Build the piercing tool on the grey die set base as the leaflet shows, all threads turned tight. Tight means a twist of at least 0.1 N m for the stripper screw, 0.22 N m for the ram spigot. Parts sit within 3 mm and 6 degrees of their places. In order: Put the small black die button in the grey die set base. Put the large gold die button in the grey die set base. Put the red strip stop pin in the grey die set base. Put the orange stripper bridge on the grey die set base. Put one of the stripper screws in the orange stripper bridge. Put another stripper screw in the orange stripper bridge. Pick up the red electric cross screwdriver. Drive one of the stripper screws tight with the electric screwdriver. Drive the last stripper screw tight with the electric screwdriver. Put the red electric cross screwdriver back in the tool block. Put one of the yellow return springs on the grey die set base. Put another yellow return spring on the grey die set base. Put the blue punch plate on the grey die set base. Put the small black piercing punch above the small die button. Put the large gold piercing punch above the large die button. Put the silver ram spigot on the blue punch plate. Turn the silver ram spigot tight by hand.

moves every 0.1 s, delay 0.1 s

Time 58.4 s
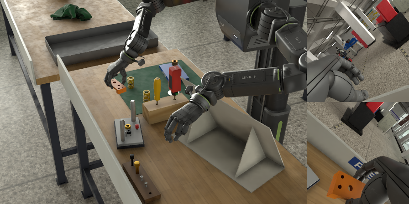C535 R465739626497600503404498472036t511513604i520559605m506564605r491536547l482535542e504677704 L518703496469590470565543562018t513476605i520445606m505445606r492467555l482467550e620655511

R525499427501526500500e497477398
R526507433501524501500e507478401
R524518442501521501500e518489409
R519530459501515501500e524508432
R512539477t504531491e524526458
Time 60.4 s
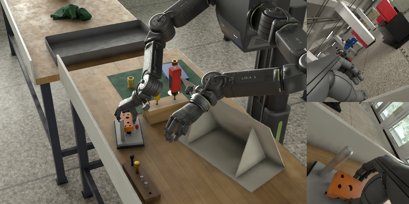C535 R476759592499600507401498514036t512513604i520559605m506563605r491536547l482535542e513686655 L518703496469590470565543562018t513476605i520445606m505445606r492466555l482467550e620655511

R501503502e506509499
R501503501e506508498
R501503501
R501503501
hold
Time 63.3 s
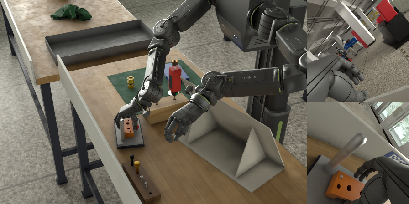C535 R477765592498600507401497514047t512509604i520568605m506569605r491535551l482534545e518692654 L518703496469590470565543562019t513477605i520445606m505444606r492466555l482467550e620655511

R500449501l500500502e474456505 L481527521506497493500e459496497
R500438502t500501500r500500502l500500502e470435502 L476545526508495492500
R499433508e471423503 L473554528509495491500
R496437523500498499500e472420515 L473559529509495491500
R493445540500497499500e475423531 L473561530510495491500
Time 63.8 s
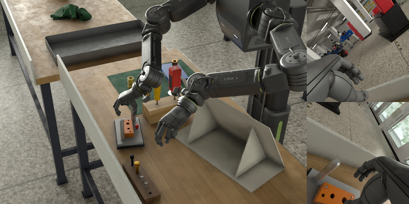C535 R476747592498600506401497513046t512510604i520568605m506568605r491534555l482533550e508675657 L510714503478595477565532569020t513477605i520445606m505444606r492467555l482467550e605654510

R490454555500496499500e478436547 L474561530510495491500
R488461564500496499500e484443554 L474562530510495492500
R486465568500495498500e490448558 L475562529509495492500
R486468569500495498500e495456563 L476561527509495493500
R486470569499495498500e500464568 L480556523508496494500
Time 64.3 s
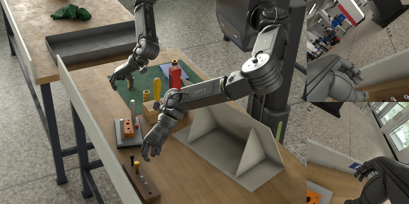C535 R472728611497600505400497508045t512510604i520568605m506568605r491534556l482533550e500649674 L500739515491599489563514576020t513477605i520445606m505444606r492467555l482467550e581660515

R486471569499495499500e504478573 L484550518506497495500
R486472570499494499500 L490540513504498497500
R486473571499494499500 L495531508
R486475571499494499500 L498518505
R486476570499494500500e527500574 L500509502
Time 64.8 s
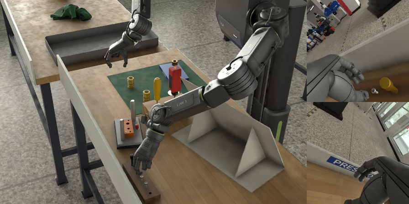C535 R466717637499600504400499500045t512510604i520568605m506568605r491534556l482533550e501639703 L493759521498600497560503580020t513477605i520445606m505444606r492467555l482467550e567670523

R486477569499494500500e531506570 L501503501500500500500
R486479570499495500500e535515567
R485480570499495499500
R485481571500495499500
R485482571500494500500
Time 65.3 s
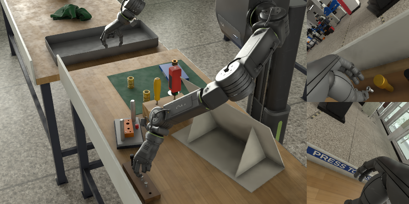C535 R460708665499600502400499493045t512510604i520568605m506568605r491534556l482533550e514641732 L493761522498600498560503580020t513477605i520445606m505444606r492466555l482467550e567672525

R485483571500494500500
R486485570499494500500
R486487569499494500500
R487490563499495500500
R489494555500495500500
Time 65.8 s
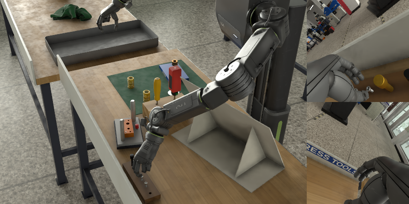C535 R453702692500600500401500484045t512510604i520568605m506568605r491534556l482533550e530646749 L493761522498600498560503580020t513477605i520445606m505444606r492467555l482467550e567672525

R492500542
R494506529500497500500
R497506517
hold
hold
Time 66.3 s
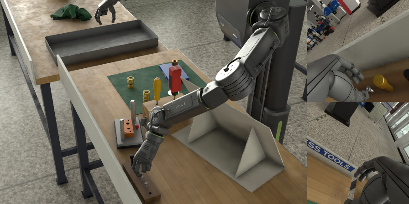C535 R449702709500600500402500479045t512510604i520568605m506568605r491534556l482533550e536649753 L493761522498600498560503580020t513477605i520445606m505444606r492467555l482467550e566672525

hold
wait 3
R502499498
R502499497
hold
hold
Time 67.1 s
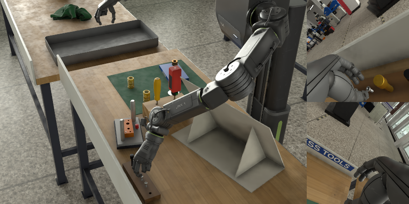C535 R449703709500600500402500479045t512510604i520568605m506568605r491534556l482533550e536650753 L493761522498600498560503580020t513477605i520445606m505444606r492467555l482467550e566672525

hold
hold
L501506500
L501512500
L501517500
L501516500
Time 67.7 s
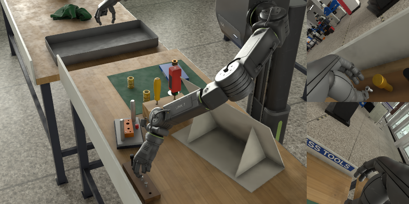C535 R449703709500600500402500479045t512510604i520568605m506568605r491534556l482533550e536649753 L493762522498600497560503580020t513477605i520445606m505444606r492467555l482467550e566673525

L501511500
hold
hold
Lt500496500i500504500m500504500
Lt500494500i500506500m500506500
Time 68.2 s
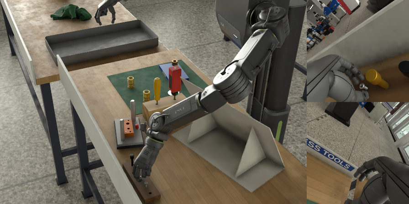C535 R449703709500600500402500479045t512510604i520568605m506568605r491534556l482533550e536649753 L493767522499600498560503580020t513477605i520445606m505444606r492467555l482467550e565676527

Lt500494500i500507500m500506500
Lt500494500i500507500m500506500
Lt500494500i500507500m500506500
Li500507499m500506499
Lt500496499i499504499m500502499
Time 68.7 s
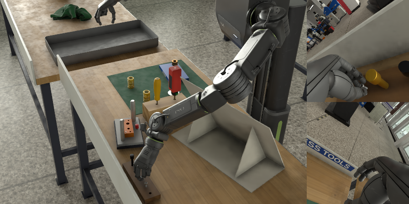C535 R449703709500600500402500479045t512510604i520568605m506568605r491534556l482533550e536649753 L493767522498600498560503580005t512470605i520453607m506452606r492467555l482467550e565676527

Lt501494498r500500499l500500499
L501499500i499502499r500500498
L501493500l500500498
L501485500r500499498
L502475499
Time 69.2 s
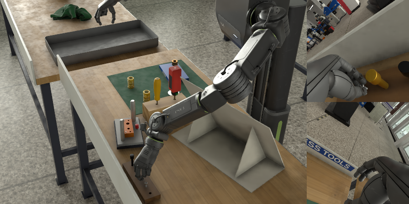C535 R449703709500600500402500479045t512510604i520568605m506568605r491534556l482533550e536649753 L493766522498600498560503580004t513470605i520454606m506452606r492467554l482467548e565675527

R502499500 L502467499
L501455500e507474488
L501447503500501500500e509469487
L498447514500507500500e508470489
L496455528500513500500e505476493
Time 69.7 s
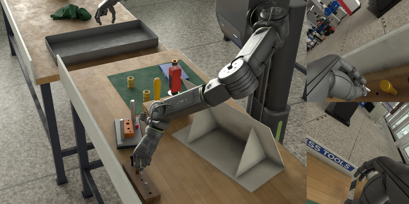C535 R449703709500600500402500479045t512510604i520568605m506568605r491534556l482533550e536650753 L493753522498600497560503580004t513469605i520454606m506452606r492466553l482467548e569668522

L493468541500519500500e499483498
Re497496498 L492481549500523500500e492491503
L491490553501525500500e489496506
L491495555501525500500e485497509
L491496555501525500500
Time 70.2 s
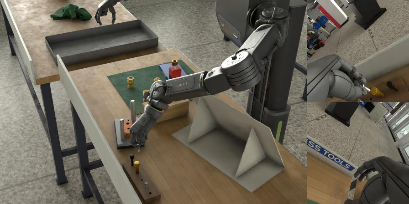C535 R449703709500600500402500479045t512510604i520568605m506568605r491534556l482533550e536649753 L490740537498600498577503563004t513469605i520454606m506452606r492466553l482467548e569661521

L491497555500525500500
L491497555500526500500
L491498555500526500500
L491498554501526500500m499503499l500499500e479498516
L491498554501525500500e477496518
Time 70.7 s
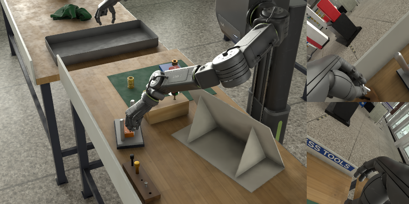C535 R449703709500600500402500479045t512510604i520568605m506568605r491534556l482533550e536649753 L486739559497600498594503533004t513469605i520454606m506452606r492466553l482467548e562660525

L491499554501525500500
L491501555500525500500
L491504555500525501500
L491509554500525501500
L491513553501525501500e475505530
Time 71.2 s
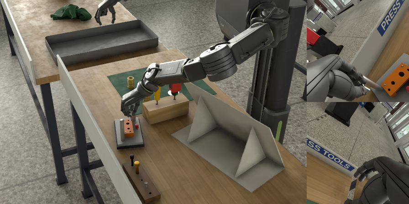C535 R449703709500600500402500479045t512510604i520568605m506568605r491534556l482533550e536649753 L481740581497600499600503499003t513469605i520454606m505453606r492466553l482466548e553660533

L492516551501524500500
L493522544501521500500
L495527535501517500500
L497528522
L500526511500506501500
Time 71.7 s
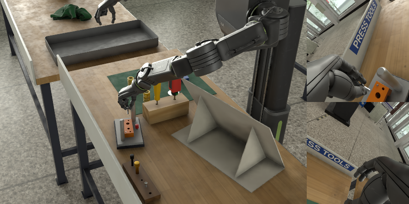C535 R449703709500600500402500479045t512510604i520568605m506568605r491534556l482533550e536649753 L478747600497600501595503469003t513469605i520454606m505453606r492466553l482466548e544663545

L501517504
hold
hold
hold
hold
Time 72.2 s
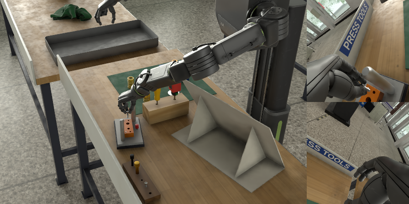C535 R449703709500600500402500479045t512510604i520568605m506568605r491534556l482533550e536649753 L477754603497600501593503463003t513469605i520454606m505453606r492466553l482466548e543669548

hold
hold
hold
L502499498
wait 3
L502503500
L503506501
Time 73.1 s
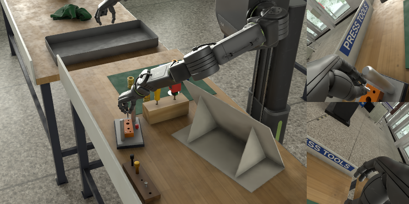C535 R449703709500600500402500479045t512510604i520568605m506568605r491534556l482533550e536649753 L477754603497600501593503464003t513469605i520454606m505453606r492466553l482466548e543669548

L503508501
L502508501t499496499
L502508500
L502506499
L502505499
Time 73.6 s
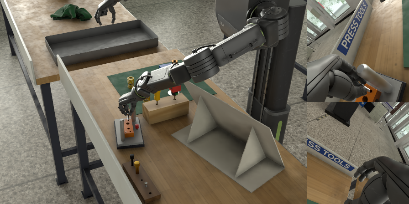C535 R449703709500600500402500479045t512510604i520568605m506568605r491534556l482533550e536649753 L477756603497600501593503464003t512470605i520454606m505453606r492466553l482466548e543671549

L501504499
L501504499
L501504499t501495499
hold
hold
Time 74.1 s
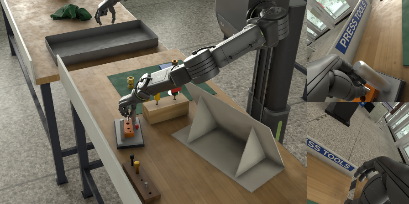C535 R449703709500600500402500479045t512510604i520568605m506568605r491534556l482533550e536649753 L477759603497600501593503464003t512470605i520455606m505453606r492466553l482466548e543673549

hold
hold
L501503499
L501507499
L501510499
L501509499t501496499m500502499
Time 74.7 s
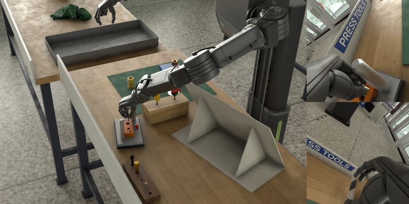C535 R449703709500600500402500479045t512510604i520568605m506568605r491534556l482533550e536649753 L477760603497600501593503464003t512470605i520455606m505453606r492466553l482466548e544674549

L501506499t500499500i500501500m500501500
Lt500501500i500499500m500499500
Lt500501500i500499500m500498500
Lt500502500i499498500m500497500
Lt500502500i500497500m500497500
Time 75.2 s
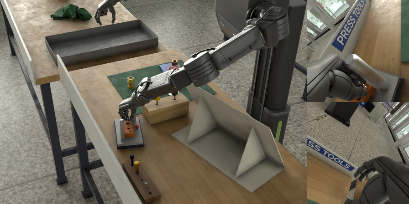C535 R449703709500600500402500479045t512510604i520568605m506568605r491534556l482533550e536649753 L477763603497600501593503464006t512471606i521453606m505452606r492466553l482466548e544676550

Lt500505500i500492500m500495500
Lt500503499i500494499r500500501l500500501
Lt501502499i500497499m500498499r500500502
Lt501500499l500500501
L502498500t501501500i500499500m500499500l500500501
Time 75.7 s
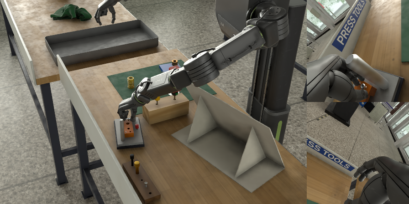C535 R449703709500600500402500479045t512510604i520568605m506568605r491534556l482533550e536649753 L477763603497600501593503464016t512475605i520447605m505447605r492466554l482466548e544676550

L502490500t500502500i500498500m501497500r500501501e496489500
L502479499e496482496
L501464499l501501501e496470492
L501452497
L496446488
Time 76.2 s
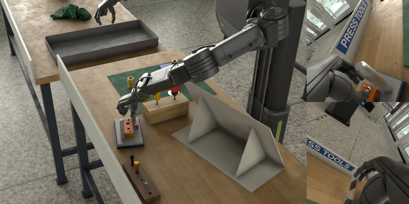C535 R449703709500600500402500479045t512510604i520568605m506568605r491534556l482533550e536649753 L477756603496600501593504464020t512477605i520445605m506444605r492467555l482467550e543671549

L492448475499499500500
L486459459
L483471445498499500500e509473484
L482480436498499501500e514486480
L485486431497498501500e519499476
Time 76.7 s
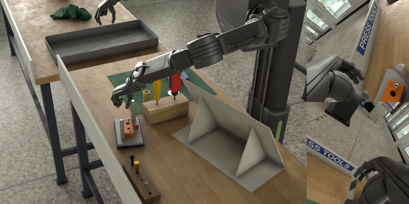C535 R449703709500600500402500479045t512510604i520568605m506568605r491534556l482533550e536649753 L473739590497600499593503464020t512477605i520445605m506444605r492467555l482467550e545656543

L490490429497498501500e520502476
L495492428497498501500e519501478
L502493428497499501500e520499478
L508494428496499502500e524501476
L515497429496498502500e527502475
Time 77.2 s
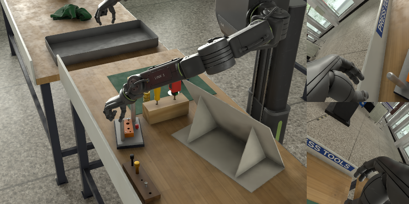C535 R449703709500600500402500479045t512510604i520568605m506568605r491534556l482533550e536649753 L469735562495600496594503466020t512477605i520445605m506444605r492467555l482467550e552655533

L522498430e530503474
L529500433497498501500e534503474
L534502435497498501500
L539503439496499501500
L544505442496499501500
